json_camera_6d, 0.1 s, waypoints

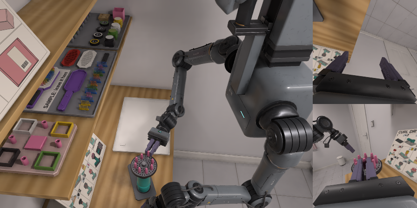R -32 216 1162, -44 62 -65, -90 -32 30, 13. L -49 449 947, -50 71 49, 14 62 -77, 94. Base. Camera 1175, 4 -74 -67
{"right": {"position": [-0.032, 0.216, 1.162], "rotation": [0.021, -0.718, -0.696, -0.898, -0.320, 0.303], "gripper": 0.013}, "left": {"position": [-0.049, 0.449, 0.947], "rotation": [0.856, 0.317, 0.408, 0.136, 0.624, -0.769], "gripper": 0.094}, "base": [0.000, 0.000, 0.000]}

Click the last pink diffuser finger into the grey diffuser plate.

{"right": {"position": [-0.033, 0.222, 1.160], "rotation": [0.036, -0.729, -0.683, -0.897, -0.324, 0.299], "gripper": 0.000}, "left": {"position": [-0.049, 0.449, 0.947], "rotation": [0.861, 0.309, 0.405, 0.135, 0.627, -0.767], "gripper": 0.094}, "base": [0.000, -0.001, 0.000]}
